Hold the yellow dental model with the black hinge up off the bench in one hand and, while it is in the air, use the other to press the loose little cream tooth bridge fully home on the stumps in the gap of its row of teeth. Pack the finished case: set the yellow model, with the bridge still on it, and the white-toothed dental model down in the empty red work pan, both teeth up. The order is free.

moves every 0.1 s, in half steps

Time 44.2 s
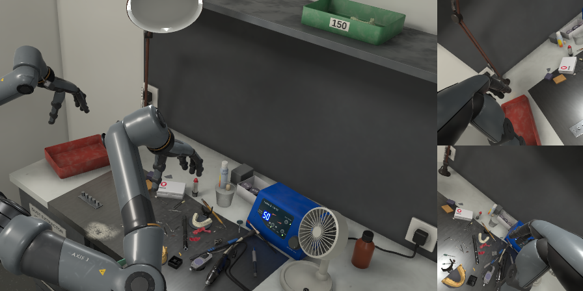C532 R490690514500600500564500576096t517487622i529606624m506607625r482607621e482687417 L403699604500600500436500423096t517513622i529394623m506393625r482393621e312701575

hold
R500494500 L500494500
R500480500e500482500 L500480500e500482500
R500468500e499466499 L500468500e499466499
R499464499e499462499 L499464499e499462499
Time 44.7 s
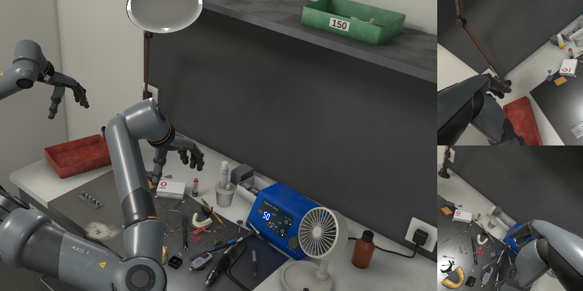C532 R490686515500600500565500576096t517487622i529606624m506607625r482607621e482683417 L403695604500600500436500423096t517513622i529394623m506393625r482393621e313697575

R499474499e499472499 L499474499e499472499
R500488500
hold
hold
L500498500
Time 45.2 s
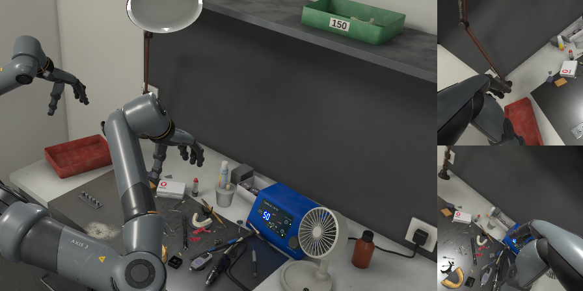C532 R490683515500600500564500576096t517487622i529606623m506607625r482607621e482680417 L403692604500600500436500423096t517513622i529394623m506393625r482393621e312694574

hold
hold
Lr500502501
Lr502525501
Lr505554485
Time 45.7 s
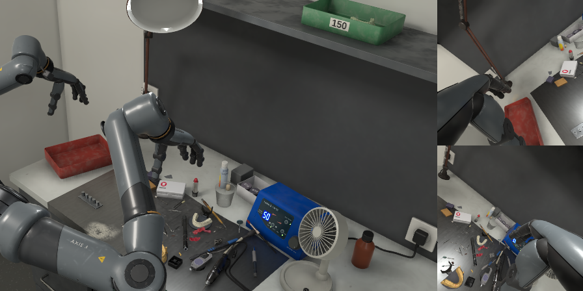C532 R490683515500600500564500576096t517487622i529606623m506607625r482607621e482680417 L403692604500600500436500423096t517513622i529394623m506393625r484411623e312694574

Lr504558459
Lr502536448
hold
hold
Lr500500495
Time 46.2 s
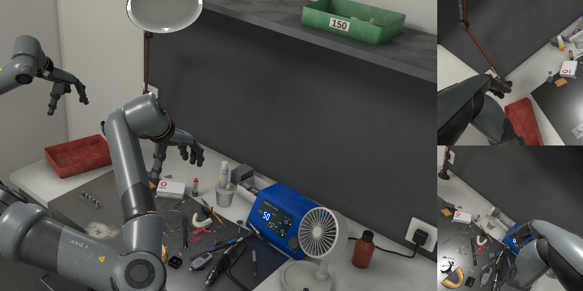C532 R490683515500600500565500576096t517487622i529606623m506607625r482607621e482680417 L403692604500600500436500423096t517513622i529394623m506393625r487460569e312694574

Lr500500498
Rm500492500r500498500
Rm500470495r502475501
Rm500448475r505446485
Ri500499500m500450455r504442459
Rm500471459r502464447
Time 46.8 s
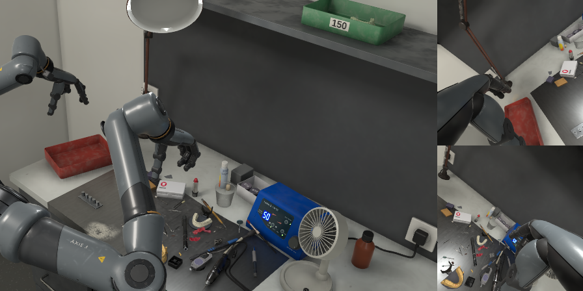C532 R490683515500600500565500576080t517487622i529606624m506561608r486563613e482680417 L403692604500600500436500423096t517513622i529394623m506393625r487460567e312694574

Rm500491477r500488467
hold
Rm500500498r500500495
R501502499500502500500t500503501i499492501 L503500497t500497501i500503501m500503500
R507516493503506500500t500508502i499486502 L517506492499500499500t500495501i500504501m500505500
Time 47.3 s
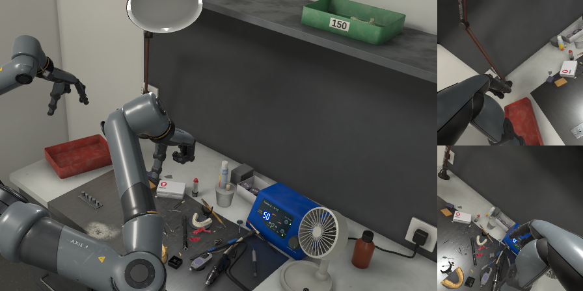C532 R490683514500600500565500576069t517488622i529602624m506544575r487540567e482680416 L403692604500600500436500423096t517512622i529395624m506394625r487460567e313694574

R514534486503514500500t500512501i499485497 L536516485496502496500t500495501i500504501m500505500
R524552479504522499500t500511501i499487492 L555524476494504494500t500496501i499505500m500505500
R531566475507526499500t500510497i499488486 L570528471494504494500t500494501i500503500m500502500
R536576471508530500500t500511491i499489488 L578534465493504493500t500484502i500507501m500506500r500500498
R536582468508534500500t500512485i499490493 L582536461492504491500t500496501i500502500m500502500r500500499
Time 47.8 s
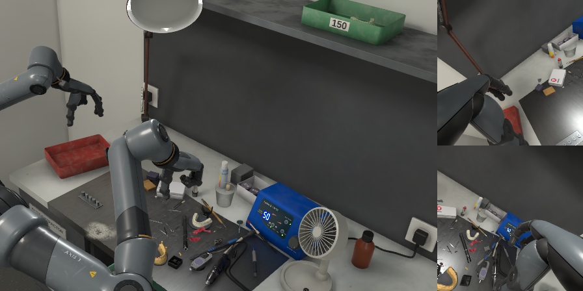C532 R497698509500600505579497561038t517506621i527578611m506544575r487540566e476687407 L419699597504600495434499425082t517501624i528403625m506401625r487460566e323697575

R536582468507534499500t500510487i499490498 L581536457492506491500t500504499i500499500r500500501
R537582469507534499500t500510492i499490499 L577536450493506490500r500500501
R536582471507532499500t500510498i499495500 L574536444493504490500i500499500
R533576471507530499500t500511500i499495500 L571538441492504491500
R529566475507528499500t500509500 L568536438492504491500
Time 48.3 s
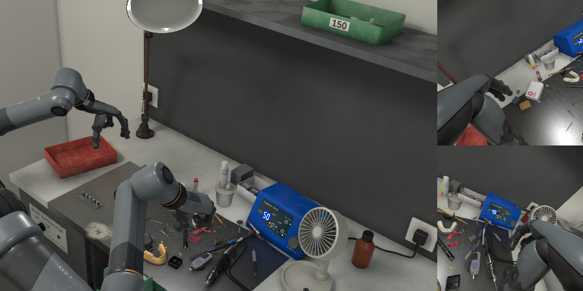C532 R507720501503599512594493534015t517524608i526566609m506544575r487540566e467696399 L441709583511598487431498428086t517505623i528402625m506402625r487460567e337703571

R523552480504522499500t500499499i499496499m500500499 L564536434490504490500
R516536485501514499500t501505497i499489495m500500497r500500498 L559538428490504490500
R509524492501510499500t500501500i500501500m500499500r500500501e494504494 L552538424493506490500
R504510496t500502501i500504502m500500501r500500501 L543538421493506490500
R501502499t499500501 L539538417492504491500e520524475
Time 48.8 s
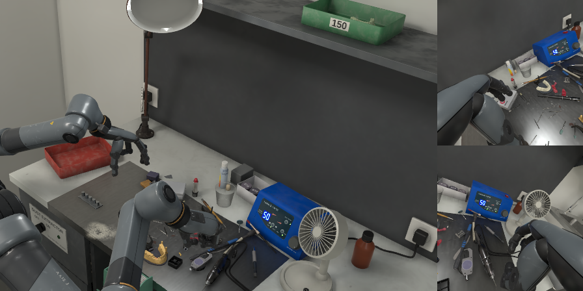C532 R511729497506599514597491521007t518529607i525562608m506543574r487540567e465699397 L457719563518596478427499432086t517505623i528402625m506402625r487460567e346710564

Rt500501500 L536540417492504491500
L532544418492504491500
L528552420490504490500
L525554420490506490500
L521556424492506491500
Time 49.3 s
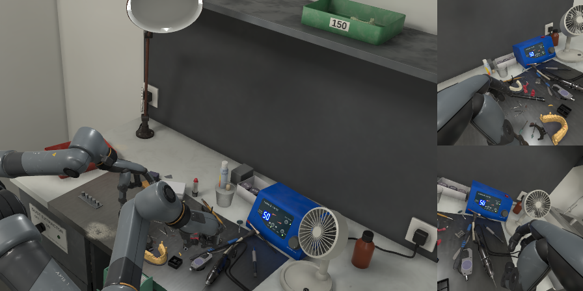C532 R511729497506599514597491521008t517529608i525563609m506544575r487540567e465699397 L466732541525592470424499435086t517505623i528402625m506402625r487460567e350718555

L516556428492504491500
L515548438493504493500
L512540452494502494500
L507528468496502496500
L504518479
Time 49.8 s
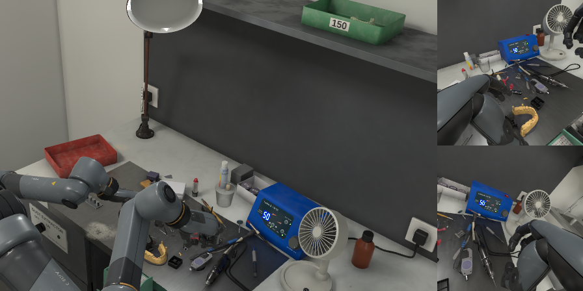C532 R511729497506599514597491521008t517530608i525563609m506544575r487540567e465699397 L470743526529589464422500437086t517505623i528402625m506402625r487460567e350724547

hold
hold
hold
hold
L508506503499500499500
L518514504e511494503
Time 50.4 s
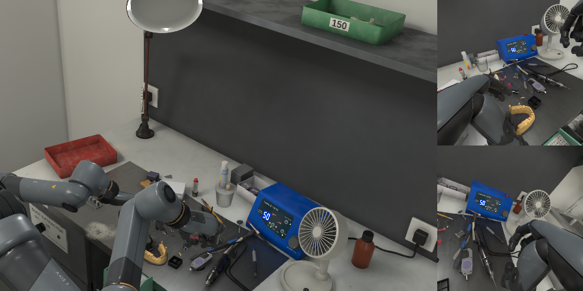C532 R511729497506599514597491521008t517530608i525563609m506544575r487540567e465699397 L471745525529588463422500437086t517505623i528402625m506402625r487460567e351724546

L528520506500502500500
L532526507500502500500
L523536506e516492504
L511544503e504490513
L503542503e499494507
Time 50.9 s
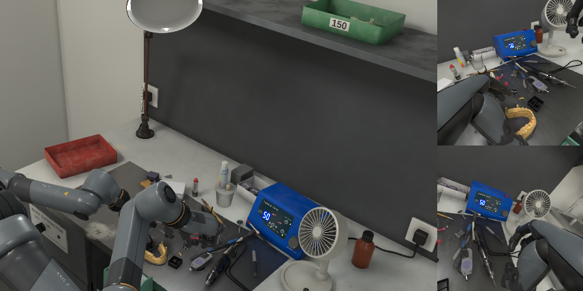C532 R511729497506599514597491521008t517530608i525563609m506544575r487540567e465699397 L477754526529588463421500438086t517505623i528402625m506402625r487460567e355722548

L500534500
L499522499
L499514499
hold
L500502500
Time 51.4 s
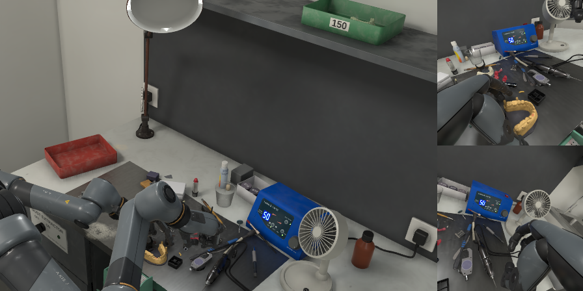C532 R511729497506599514597491521008t517530608i525563609m506544575r487540567e465699397 L477760526529588463421500438086t517505623i528402625m506402625r487460567e354722547

hold
hold
Lt500493500i500505500m500506500
Lt500488500i499510500m500511500
Lt500488500i499511500m500512500
Lt500488500i499510500m500512500
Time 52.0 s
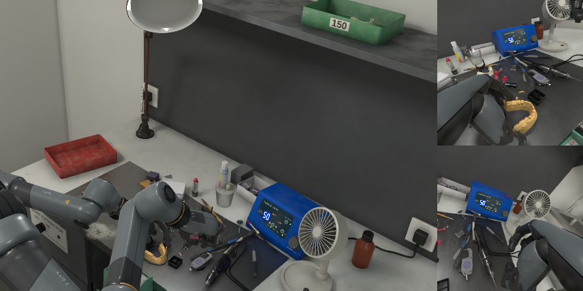C532 R511729497506599514597491521008t517530608i525563609m506544575r487540567e465699397 L477760526529588463421500438064t517494624i527413625m506413625r487460567e355722547

Lt500499500i499510500m500499500
Lt500487500i500503500m500506499r500500499
Lt501471496i500508499m500513497r500500497
Lt503460491i499513498m500521495
Li499514498m500522495r500500497
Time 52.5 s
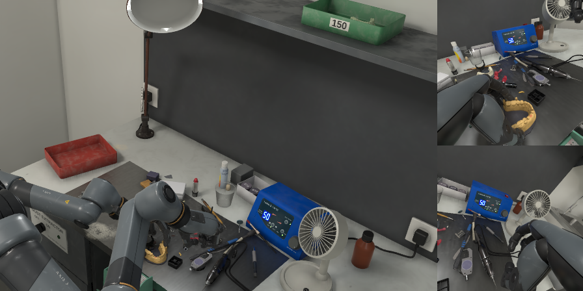C532 R511729497506599514597491521008t517530608i525563609m506544575r487540567e465699397 L477759526529588463421500438055t517487624i527420625m506412624r487460564e354722547

Lt503460489i499519497m500527494r500500497
Lr500500497
Lr500500497
Lt504462490i499517497r500500497
L500496500t503466492i499514498m500523496
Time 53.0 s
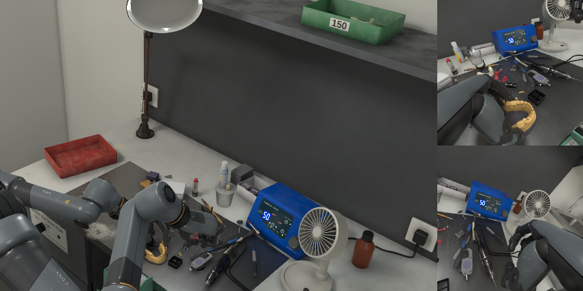C532 R511729497506599514597491521008t517530608i525563609m506544575r487540567e465699397 L477759526529588463421500438054t517488624i527421625m506413624r487459559e354722547

L500486500t503468493i499513498m500521496r500499498
L500468500t503471494i499512498
L500450500t503472494i499511498m500521496r500499499
R490500504503502500500 L496434507t502473495r500499499
R477506514504506501500 L488422520t502472495r500499499e498478533
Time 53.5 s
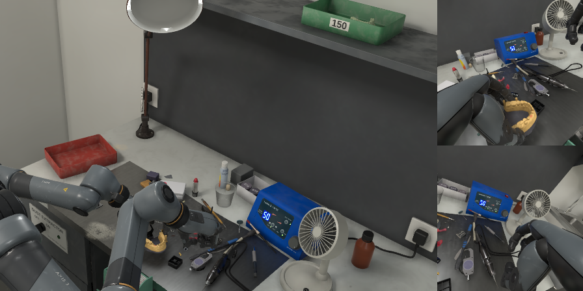C532 R510729498506599514598491520008t517530608i525563609m506544575r487540567e464699397 L477749527529588463422500438055t517489624i526421625m506413625r487458557e355721549

R457510525507512501500 L478428541500502500500t502468494i499512499m500521496r500499499
R440514536508518500500 L465452565t503467493m500522496
R427518543510522502500 L455474580499502501500i499513498
R420520547511522503500 L453482586499504501500
R418520547511524503500e492550561 L455482586m500522495
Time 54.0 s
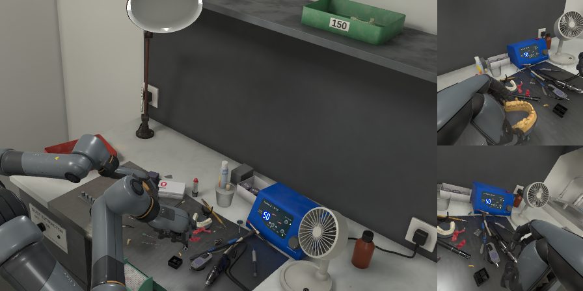C532 R494734508507597522600492503008t517530608i525563609m506544575r487540567e463710408 L467737544528588462420500440055t517489624i526421625m506414625r486457556e346716560

R418522547511524503500e488548568 L455482583500502500500i499512498
R419522549511524503500e481552569 L455482583500502500500
R416522549513524504500e472550575 L455482583500502500500
R416524549511524503500 L455482583500502500500
R416526549513522502500 L457482582500504500500
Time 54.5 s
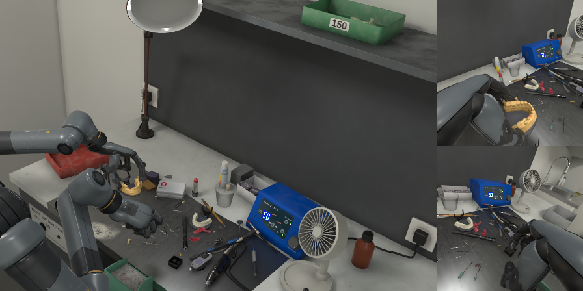C532 R469740522512594531597495477008t517530608i525563609m506544575r487540567e457724427 L453732569528588461419500442055t517489624i526421625m506414625r486457556e332709568

R423536545511520503500 L460486573
R435552539510518504500e459530546 L467488560
R449560531508516503500e464522532 L476490546e477478514
R462556521507512501500e469516520 L484492532
R473544515504508501500 L491496517
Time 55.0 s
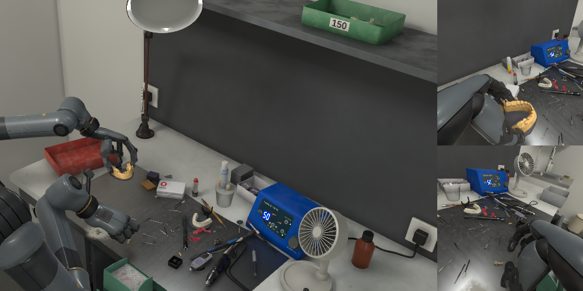C532 R454754531515592537593499463008t517530608i525563609m506544575r487540567e446731439 L446729582527588461418500442055t517489624i526421625m506414625r486457556e324703572

R482530510503504500500 L497498506
R489518506
R496508501501500501500
hold
hold
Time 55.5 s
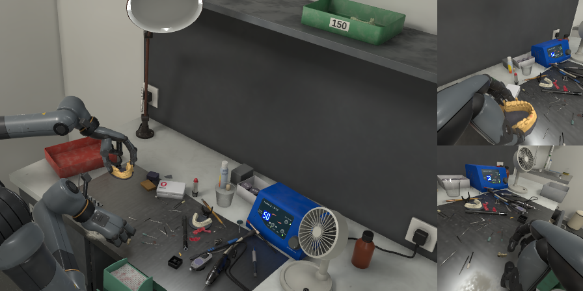C532 R452757532516591538592500461008t517530608i525563609m506544575r487540567e443732439 L446729582527588461418500442055t517489624i526421625m506414625r486457556e324703572

hold
R508504503
R518510504500502500500
R525516506
R528518506 L500500500500502500500
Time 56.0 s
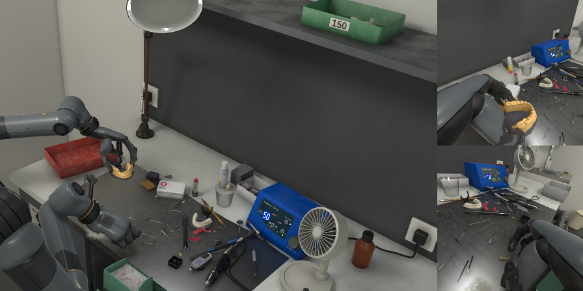C532 R456760533516591537592500461008t517530608i525563609m506544575r487540567e444732439 L446729582527588461418500442055t517489624i526421625m506414625r486457556e324703572

R524520504
R518522504
R508522503 L499498499
R503518500
R499514499
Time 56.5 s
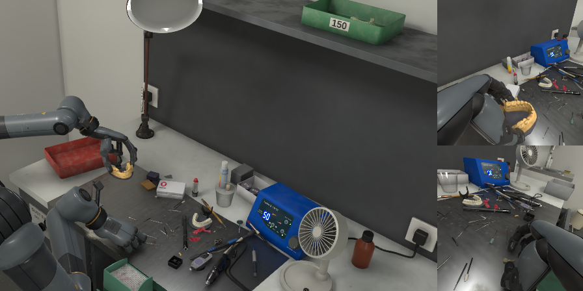C532 R459765534516591538592500461008t517530608i525563609m506544575r487540567e444732439 L446729582527588461418500443055t517489624i526421625m506414625r486457556e324703572

R500508500
R500504500
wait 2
R500502500497500500500t500504501i500494500
Re507496504
Ri499494499
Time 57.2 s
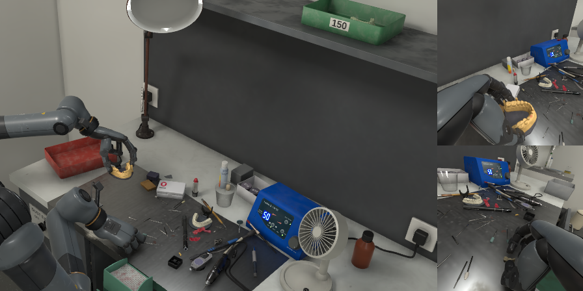C532 R459765534516592537592500461004t518532607i525560610m506544575r487540567e445732439 L446729582527588461418500443055t517489624i526421625m506414625r486457556e324703572

Rt499502500i499494499
Rt499502500i499495500
Rt499503500i499495500
R501502499t500503500
Rt500499500i500499499
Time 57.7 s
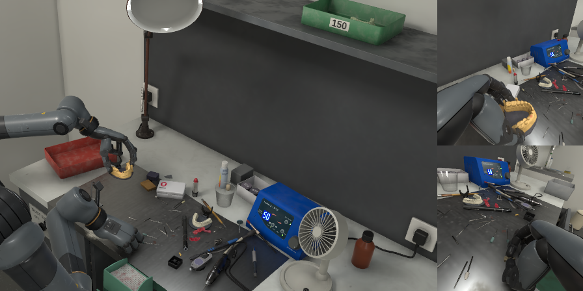C532 R459765534516592537592500461000t518536608i524552609m506544575r487540567e445731439 L446729582527588461418500443055t517489624i526421625m506414625r486457556e324703572

Rt500502499i500497498m500500499r500500499
Rt500505497i499495496m500500497r500500497
Rt500507497i499493496
Rm500500497r500500497
Rt501507497m500500497r500500497
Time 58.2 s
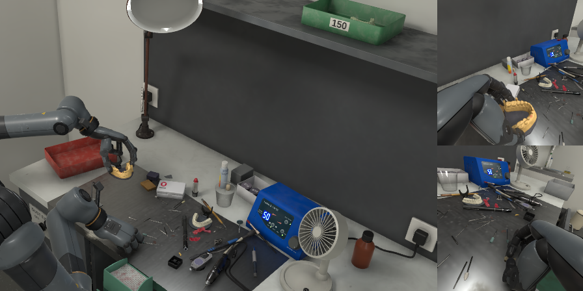C532 R459766534516592537592500461000t517536607i524552609m506544572r487540564e445731439 L446729582527588461418500443055t517489624i526421625m506414625r486457556e324703572

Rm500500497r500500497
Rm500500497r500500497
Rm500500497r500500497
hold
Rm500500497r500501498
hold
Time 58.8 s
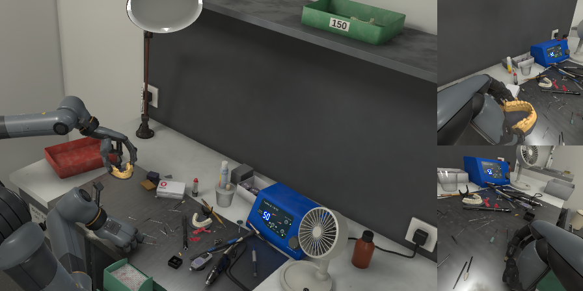C532 R459766534516592537592500461000t517536607i524551609m506544566r487540558e445731439 L446729582527588461418500443055t517489624i526421625m506414625r486457556e324703572

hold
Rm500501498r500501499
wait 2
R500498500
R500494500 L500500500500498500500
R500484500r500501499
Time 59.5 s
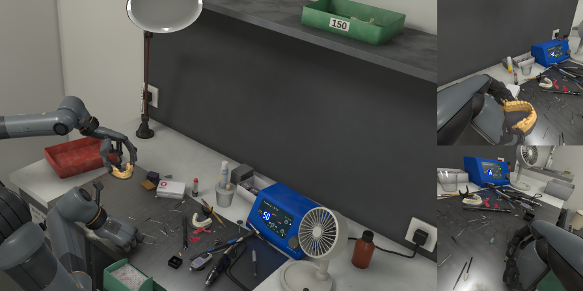C532 R459765534516592537592500461000t517536607i524551609m506545563r487542557e445731439 L446729582527588461418500442055t517489624i526421625m506414625r486457556e324703572

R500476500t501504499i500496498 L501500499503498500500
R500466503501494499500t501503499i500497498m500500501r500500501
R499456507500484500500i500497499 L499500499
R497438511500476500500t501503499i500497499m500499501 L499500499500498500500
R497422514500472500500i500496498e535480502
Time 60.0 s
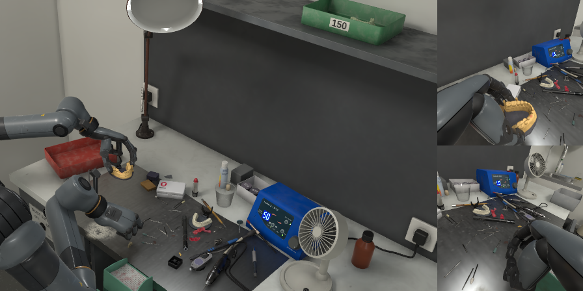C532 R459752536511592539596500473000t517538607i524549608m506545564r487542558e448730439 L446729582528588463419501441055t517489624i526421625m506414625r486457556e324703572

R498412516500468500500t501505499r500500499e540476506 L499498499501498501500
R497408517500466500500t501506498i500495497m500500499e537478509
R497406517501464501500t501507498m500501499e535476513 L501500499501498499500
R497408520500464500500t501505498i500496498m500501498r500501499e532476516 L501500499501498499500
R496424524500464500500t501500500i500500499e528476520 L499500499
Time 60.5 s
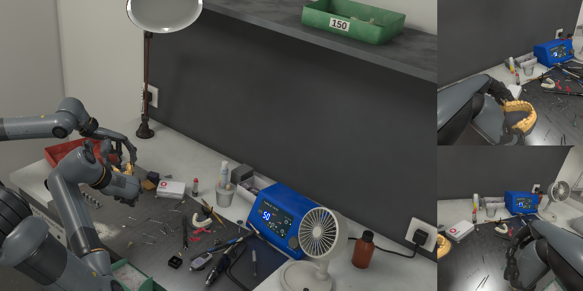C532 R458729540499592540600500502000t517539607i524549608m506545563r486543556e458723442 L446729582529589464420501440055t517489624i526421625m506414625r486457556e324704571

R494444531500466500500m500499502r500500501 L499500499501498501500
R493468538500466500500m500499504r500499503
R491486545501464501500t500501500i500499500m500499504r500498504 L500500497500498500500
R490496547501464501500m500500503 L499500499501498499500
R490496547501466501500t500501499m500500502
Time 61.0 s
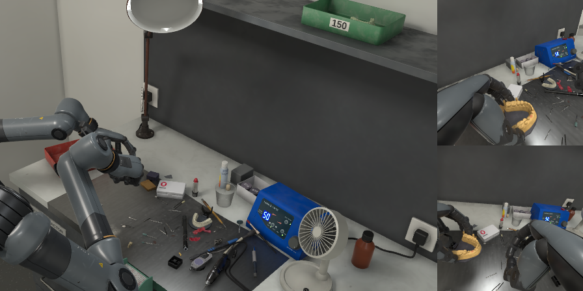C532 R455721552484592537592501538000t517538607i524550609m506544567r487541560e463719447 L446729582529589466421502438055t517489624i526421625m506414625r486457556e324704571

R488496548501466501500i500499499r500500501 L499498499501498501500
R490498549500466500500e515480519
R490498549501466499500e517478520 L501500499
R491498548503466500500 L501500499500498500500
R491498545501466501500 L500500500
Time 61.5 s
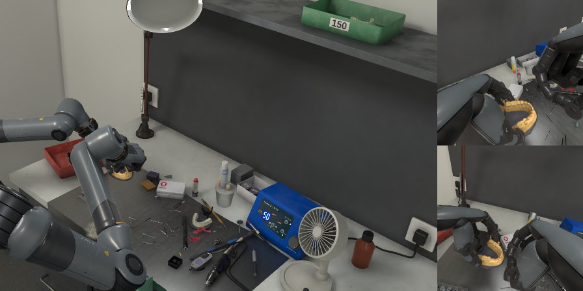C532 R452720564474592531578500563000t517538607i524550608m506544568r487541561e466714453 L446729581529590467422502437055t517489624i526421625m506414625r486457556e324704571

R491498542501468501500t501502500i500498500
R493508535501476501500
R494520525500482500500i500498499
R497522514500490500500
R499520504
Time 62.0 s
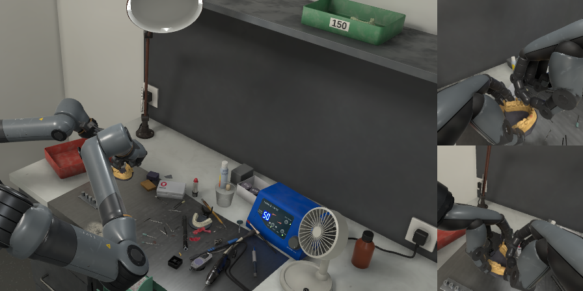C532 R449723573468591525563501578000t517538607i524549608m506544568r487541561e467712457 L446729582529590467422502437055t517489624i526421625m506414625r486457556e324704571

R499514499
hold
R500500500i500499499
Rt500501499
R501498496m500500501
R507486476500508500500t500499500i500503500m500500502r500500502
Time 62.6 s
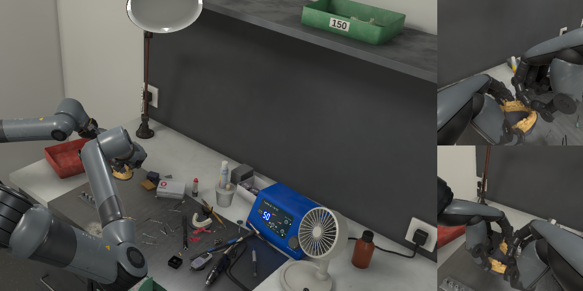C532 R450724571468591525563501577000t517538607i524550608m506544569r487541561e467712456 L446729582529590467422502437055t517489624i526421625m506414625r486457556e324704571

R513478456500520500500t500494501i501509501m500500504r500499504
R513486448500528500500t500492501i501512501m500500505r500499505
R510502448500532500500i501510500m500500504
R505518456500536500500r500500502
R500528466500536500500i500502500m500500501
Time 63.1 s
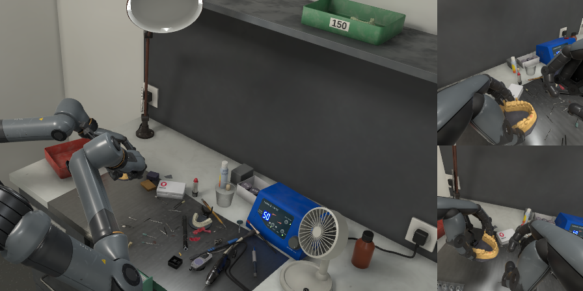C532 R453724559476591534583500557007t517530608i525563609m506544574r487540566e465717448 L446729581529590467422502437055t517489624i526421625m506414625r486457556e324704571

R497530472497536500500e482520490
R496532473497536500500e482518493
R497530472500536500500e477520494
R497530472500536500500e476522496
R497530472500536500500e476520498
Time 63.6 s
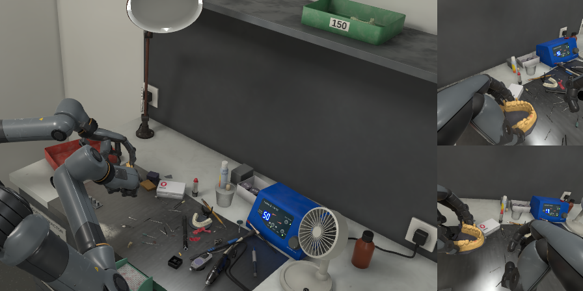C532 R453732552489591540597501526007t517530608i525563609m506544575r487540567e459722446 L446729582529590467422502437055t517489624i526421625m506414625r486457556e324704571

R496532473499536499500
R496532473499536499500
R496530473500534500500
R499530473500536500500
R499530473499536501500
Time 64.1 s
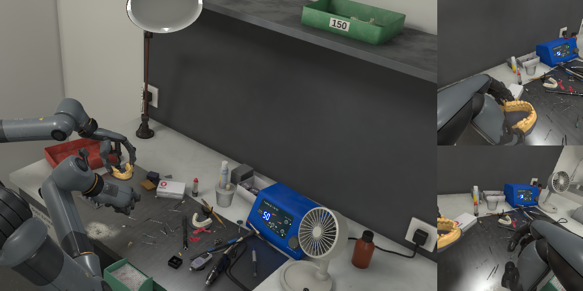C532 R452740545502591541600500496007t517530608i525563609m506544575r487540567e451728445 L446729582529590467422502437055t517489624i526421625m506414625r486457556e324704571

R497530475500536500500
R497530475499536499500e474512505
R496530473499534499500e474512505
R497530475500534500500e465516504
R499530476500536500500e432528502
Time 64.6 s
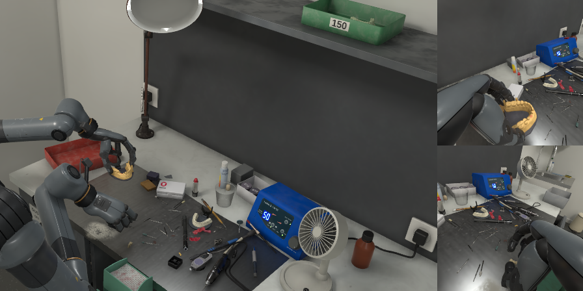C532 R452749537516591538592500460007t517530608i525563609m506544575r487540567e443732446 L446729582529590467422502437055t517489624i526421625m506414625r486457556e324704571

R499528476499534501500e411530501
R497530477499528501500e426522499
R497532483499522499500e453512498
R499530490499514499500
R500524494500508500500
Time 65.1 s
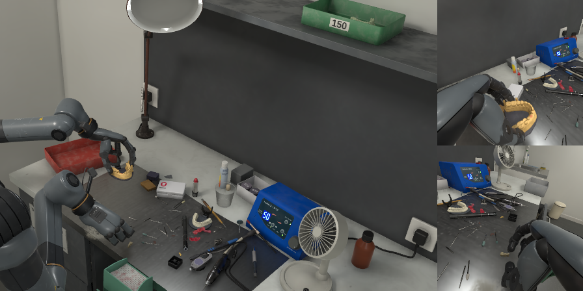C532 R452757532524591533581500442007t517530608i525563609m506544575r487540567e427737446 L446729582529590467422502437055t517489624i526421625m506414625r486457556e324704571

R501514496
hold
R500500500
hold
hold
R510504499
